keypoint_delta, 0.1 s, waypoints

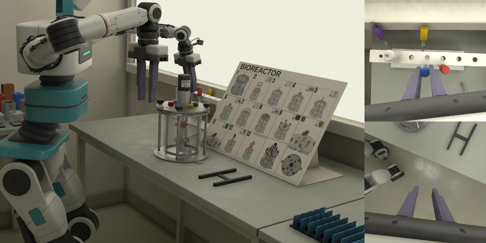R -97 327 1612, 0 100 0, 75 0 -66, 36. L 64 433 2396, 21 96 17, 69 -2 -72, 20. Base. Camera 607, 1 24 97, 100 -4 0

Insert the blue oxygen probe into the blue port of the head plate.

R499500500501500500502500501 L490486491484500516512499487 B500500500
